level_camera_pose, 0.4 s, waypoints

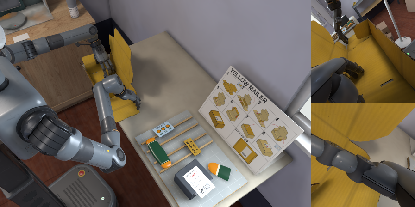R -159 1134 819, -27 96 -11, 87 29 40, 93, tips 123 0 31, 29 107 123, 6 112 124, -18 107 121. L -311 1150 1098, 1 100 1, -61 0 79, 96, tips 17 13 122, 29 -106 123, 6 -106 124, -18 -107 121. Base. Camera 2019, 0 81 59, 100 0 0
R460784455473596489587529540093t500500500i500500500m500500500r500500500 L422788525501600501439500579096t500500500i500500500m500500500r500500500 B500500500

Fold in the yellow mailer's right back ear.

R454783451470595489589532533084m500483503 L422789525500600502438498579096t500499500m500503502
